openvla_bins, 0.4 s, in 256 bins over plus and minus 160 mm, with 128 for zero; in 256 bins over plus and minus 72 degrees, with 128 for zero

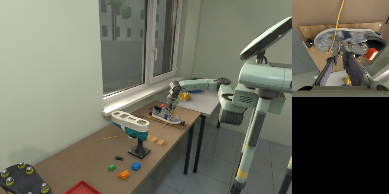R 212 105 1384, 0 73 68, -81 -40 43, 13. Base. Camera 1439, 3 -94 -33

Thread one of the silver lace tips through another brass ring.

117 144 115 143 121 113 27 128 128 128
